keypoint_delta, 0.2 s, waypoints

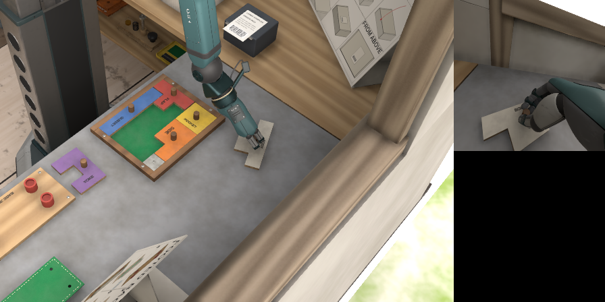R 163 1281 1004, 37 91 18, 39 2 -92, 10, tips 16 34 124, 24 59 125, 6 59 125. Base. Camera 1311, 6 80 60, 100 -7 0

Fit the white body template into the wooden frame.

R499500500506499490497499509t500504499i500500500m500497499 B500500500
